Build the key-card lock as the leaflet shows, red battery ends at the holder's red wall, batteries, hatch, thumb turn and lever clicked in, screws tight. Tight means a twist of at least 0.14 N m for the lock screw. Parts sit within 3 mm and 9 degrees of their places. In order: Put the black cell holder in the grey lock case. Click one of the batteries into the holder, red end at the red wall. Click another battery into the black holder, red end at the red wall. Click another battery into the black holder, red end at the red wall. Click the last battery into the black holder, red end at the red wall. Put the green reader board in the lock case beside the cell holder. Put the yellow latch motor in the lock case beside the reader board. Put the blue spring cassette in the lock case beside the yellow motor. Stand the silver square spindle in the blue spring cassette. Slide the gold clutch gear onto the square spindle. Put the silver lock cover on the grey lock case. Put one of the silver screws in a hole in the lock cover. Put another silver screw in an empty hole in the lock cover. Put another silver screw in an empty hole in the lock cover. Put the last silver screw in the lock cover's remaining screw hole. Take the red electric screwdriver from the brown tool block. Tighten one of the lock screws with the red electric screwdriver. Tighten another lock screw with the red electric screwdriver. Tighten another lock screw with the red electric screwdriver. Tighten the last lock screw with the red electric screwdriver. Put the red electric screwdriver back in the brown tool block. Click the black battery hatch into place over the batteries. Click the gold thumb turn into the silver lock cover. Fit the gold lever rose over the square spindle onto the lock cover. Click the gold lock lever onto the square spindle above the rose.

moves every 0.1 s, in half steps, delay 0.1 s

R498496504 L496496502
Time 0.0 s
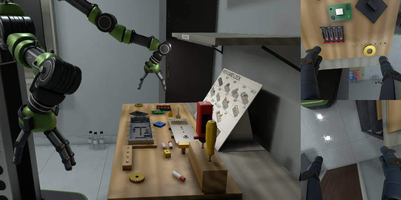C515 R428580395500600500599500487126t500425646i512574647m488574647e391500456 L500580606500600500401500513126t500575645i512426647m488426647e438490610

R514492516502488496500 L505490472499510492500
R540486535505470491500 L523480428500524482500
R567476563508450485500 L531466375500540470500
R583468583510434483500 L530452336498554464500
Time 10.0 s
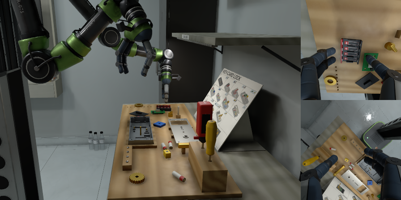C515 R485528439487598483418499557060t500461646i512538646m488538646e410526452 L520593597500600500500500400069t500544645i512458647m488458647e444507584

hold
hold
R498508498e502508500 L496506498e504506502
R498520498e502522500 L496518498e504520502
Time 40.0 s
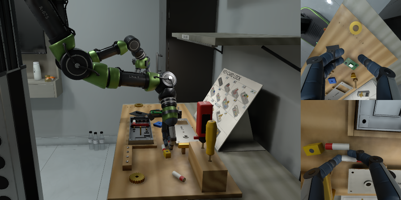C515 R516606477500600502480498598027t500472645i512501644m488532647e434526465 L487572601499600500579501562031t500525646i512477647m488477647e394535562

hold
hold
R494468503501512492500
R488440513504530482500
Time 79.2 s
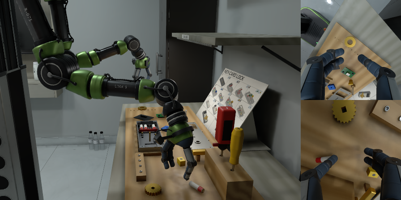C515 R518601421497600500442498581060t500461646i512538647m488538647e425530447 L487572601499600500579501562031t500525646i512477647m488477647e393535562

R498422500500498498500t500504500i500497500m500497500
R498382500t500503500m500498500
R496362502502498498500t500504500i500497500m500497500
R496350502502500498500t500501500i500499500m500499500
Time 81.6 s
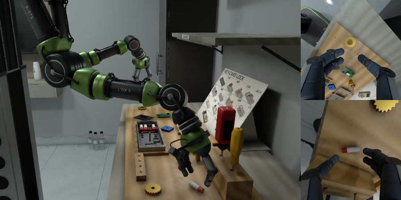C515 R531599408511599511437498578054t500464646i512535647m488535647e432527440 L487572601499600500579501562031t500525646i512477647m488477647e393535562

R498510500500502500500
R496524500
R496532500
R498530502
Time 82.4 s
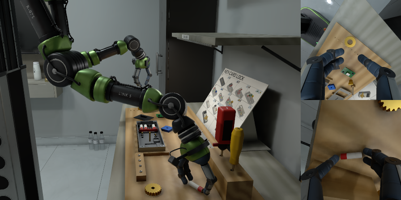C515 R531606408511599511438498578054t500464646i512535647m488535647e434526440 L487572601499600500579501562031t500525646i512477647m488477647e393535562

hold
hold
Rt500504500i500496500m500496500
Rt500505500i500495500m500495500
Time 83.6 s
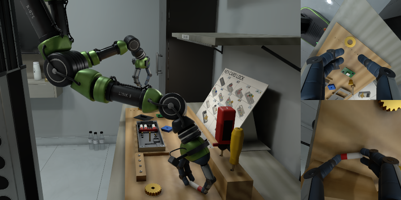C515 R531606408511599511438498578041t500471645i512529646m488528647e434526440 L487572601499600500579501562031t500525646i512477647m488477647e393535562

Rm500492498
Rt500510498i500492499m500493499
Ri500491498
hold
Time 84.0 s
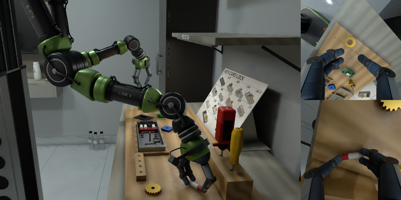C515 R531605408511599511438498578037t500474644i512529646m488526646e434526440 L487572601499600500579501562031t500525646i512477647m488477647e393535562

hold
R496492502
R496480502
R498466502
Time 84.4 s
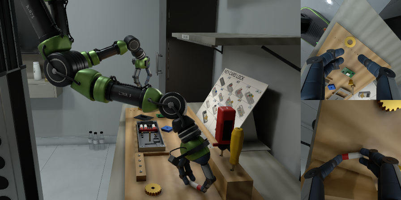C515 R531605408511599511438498578037t500474645i512529646m488526646e434526440 L487572601499600500579501562031t500525646i512477647m488477647e393535562

R498458500500502500500
R498452500
R498444500
R498436502
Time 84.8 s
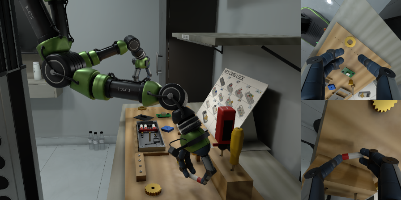C515 R531598408511599511439498579036t500474645i512529647m488526646e432527440 L487572601499600500579501562031t500525646i512477647m488477647e393535562

R497428506500502502500
R492426517500504502500
R486428533500506502500
R479444554502508502500
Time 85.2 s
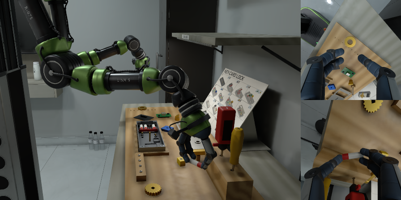C515 R530586409511599511440498580036t500474645i512529647m488526646e431528441 L487572601499600500579501562031t500525646i512477647m488477647e393535562

R473462571502510504500
R472480583502510504500
R469492585500510504500
R469496585502510504500
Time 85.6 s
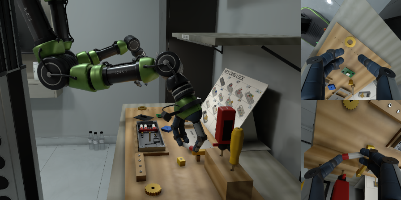C515 R526580421510599511444497583036t500474645i512529647m488526646e427530445 L487572601499600500579501562031t500525646i512477647m488477647e393535562

R467498585502512504500
R467498585502512504500
R467500585500512504500
R469498587502512504500
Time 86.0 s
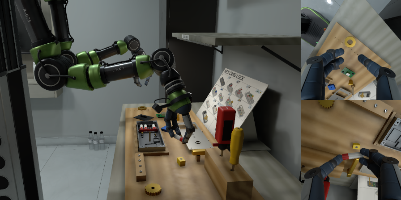C515 R521579436508599510450495587036t500474645i512529647m488526646e422531450 L487572601499600500579501562031t500525646i512477647m488477647e393535562

R469500587502512504500
R469498587502510504500
R469500585500510502500
R469498585500510502500
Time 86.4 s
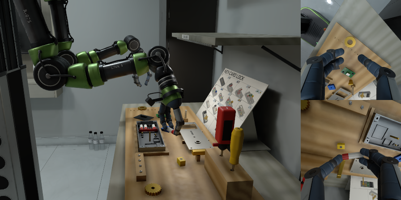C515 R516579451507599510457494590036t500474645i512529647m488526646e419532453 L487572601499600500579501562031t500525646i512477647m488477647e393535562

R467498585502512504500
R469498585502512504500
R469500585502512504500
R469500585502512502500
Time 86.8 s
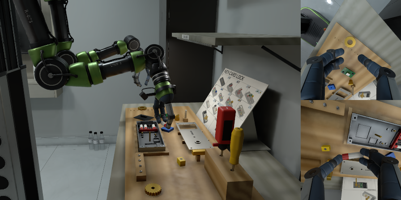C515 R510579466506599509463494593036t500474645i512529647m488526646e417532456 L487572601499600500579501562031t500525646i512477647m488477647e394535562

R467498585502512502500
R467498585502510502500
R467498585502510502500
R467500585502510500500
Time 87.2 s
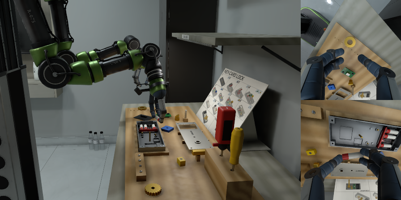C515 R505579481505599509470493595036t500474645i512529647m488526646e417532459 L487572601499600500579501562031t500525646i512477647m488477647e394535562

R467498585502512498500
R467498585504512497500
R470498583507512495500
R468500583509510493500
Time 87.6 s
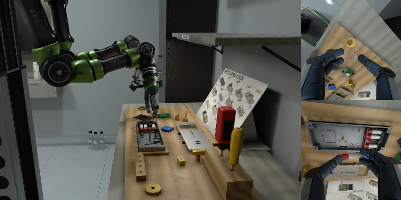C515 R500579496508599510476492597036t500474645i512529647m488526646e417532463 L487572601499600500579501562031t500525646i512477647m488477647e394535562

R468500583509510493500
R468500583511512493500
R468498583511512495500
R468500583511512495500
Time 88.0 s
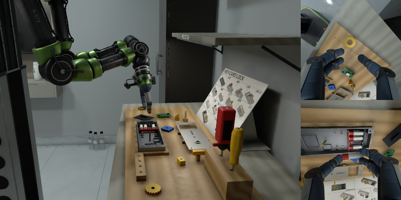C515 R495580510513598514483488598036t500474645i512529647m488526646e417531466 L487572601499600500579501562031t500525646i512477647m488477647e394535562

R468502583513510495500
R470510579510510497500
R473522571508508501500
R479536554503508504500
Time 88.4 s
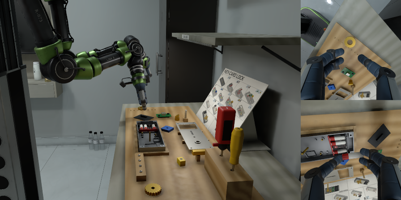C515 R489581526516597519489482598036t500474645i512529647m488526646e417530472 L487572601499600500579501562031t500525646i512477647m488477647e394535562

R485546538501506508500
R492550519497504510500
R495544509495502511500
R498536502493500511500
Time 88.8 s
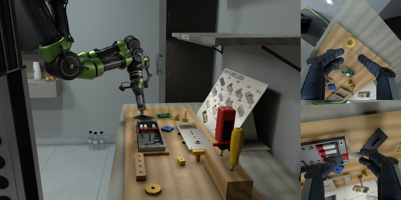C515 R487590532511598518493483598036t500474645i512529647m488526646e420528476 L487572601499600500579501562031t500525646i512477647m488477647e394535562

R498524500493500509500
R498514500493500507500
hold
hold
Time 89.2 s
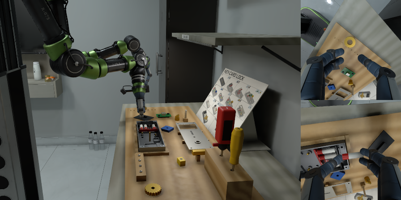C515 R487593532507599514494487599036t500474645i512529647m488526646e423527479 L487572601499600500579501562031t500525646i512477647m488477647e394535562

hold
hold
hold
R498498496
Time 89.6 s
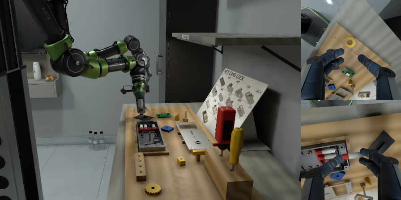C515 R487593532507599513494487599036t500474645i512529647m488526646e423527479 L487572601499600500579501562031t500525646i512477647m488477647e393535562

hold
R498498496
hold
hold
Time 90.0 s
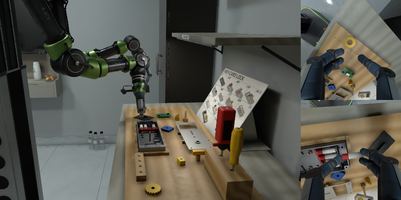C515 R487593532507599513494487599036t500474645i512529647m488526646e423527479 L487572601499600500579501562031t500525646i512477647m488477647e394535562

R498504498498500502500
R498510498495500505500
R498512498493500507500
R498512498493500507500
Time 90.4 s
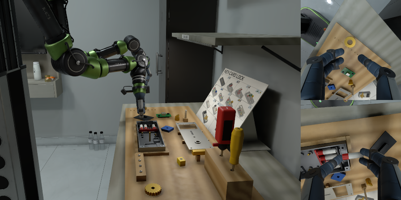C515 R487594532505599512494489599036t500474645i512529647m488526646e424526480 L487572601499600500579501562031t500525646i512477647m488477647e394535562

R500512500495500507500
R500512500495500507500
R500514500
R498516498
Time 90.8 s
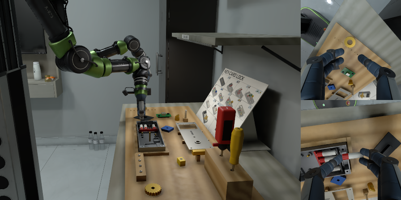C515 R487597532500600508495492600036t500474645i512529647m488526646e427524483 L487572601499600500579501562031t500525646i512477647m488477647e394535562

R496514498
hold
R496502498500500500500
hold
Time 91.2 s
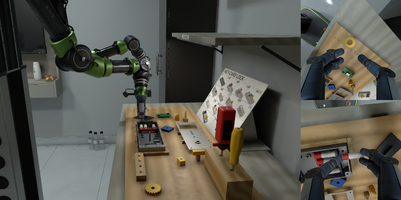C515 R487598532500600508495492600036t500474644i512529647m488526646e428523484 L487572601499600500579501562031t500525646i512477647m488477647e393535562

R498502498
R498498496
R506484483
R516468466502498500500
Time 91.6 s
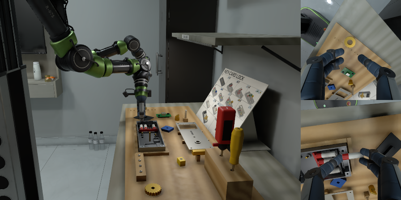C515 R487598532500600507495493600036t500474644i512529647m488526646e428523484 L487572601499600500579501562031t500525646i512477647m488477647e394535562

R533472442
R541492424502496500500
R542518422502496500500
R534530436502496500500
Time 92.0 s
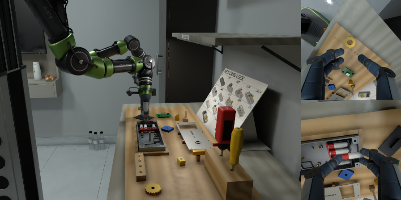C515 R493595522499600509493491599036t500474644i512529647m488526646e428525479 L487572601499600500579501562031t500525646i512477647m488477647e394535562

R521526460
hold
hold
hold
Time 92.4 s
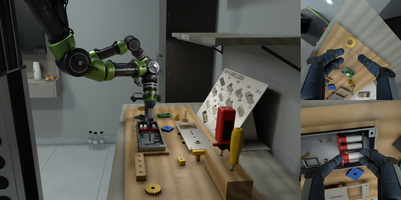C515 R497599515499600509492491599036t500474644i512529647m488526646e429526476 L487572601499600500579501562031t500525646i512477647m488477647e393535562

hold
hold
hold
R500500498500498498500
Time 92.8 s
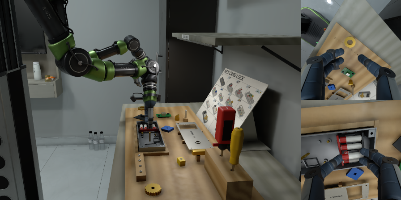C515 R497599516499600509492491599036t500474644i512529647m488526646e429526476 L487572601499600500579501562031t500525646i512477647m488477647e393535562

R500502498
R500504498
R498506498
R498506498
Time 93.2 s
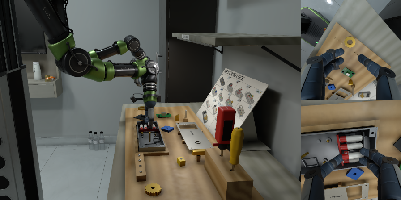C515 R497600516499600509491491599036t500474644i512529647m488526646e429526476 L487572601499600500579501562031t500525646i512477647m488477647e393535562

hold
hold
hold
Rt500506499i500492498m500495498
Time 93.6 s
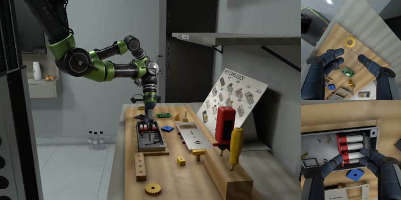C515 R497601515499600509491491599036t500474644i512529647m488526646e429526476 L487572601499600500579501562031t500525646i512477647m488477647e393535562

Rt500502500i500497500m500498500
Rt500499500i500501500m500501500
Rt500498500i500503500m500503500
Rt500497500i500504500m500504500
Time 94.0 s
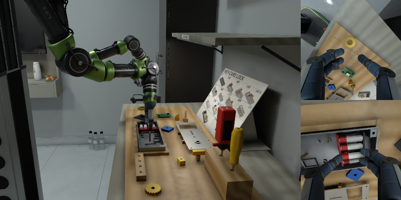C515 R497601515499600509491491599038t500473645i512530647m488526647e429526476 L487572601499600500579501562031t500525646i512477647m488477647e393535562

Rt500496500i500505500m500505500
Rt500494500i500503500m500506500
hold
Rt500496500
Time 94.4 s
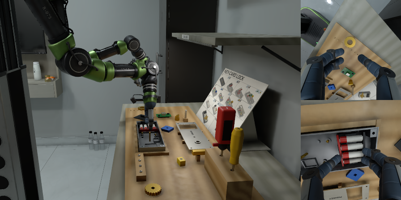C515 R497601515499600509491491599048t500468645i512534647m488532646e429526476 L487572601499600500579501562031t500525646i512477647m488477647e393535562

hold
R498496498
R498494498t500499501
R498490498
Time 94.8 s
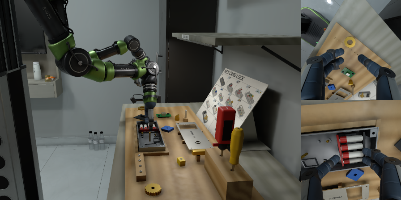C515 R497600515499600509491491599051t500466645i512534647m488534646e429526476 L487572601499600500579501562031t500525646i512477647m488477647e393535562

R498484498
R498478498
R498476498
R498478500
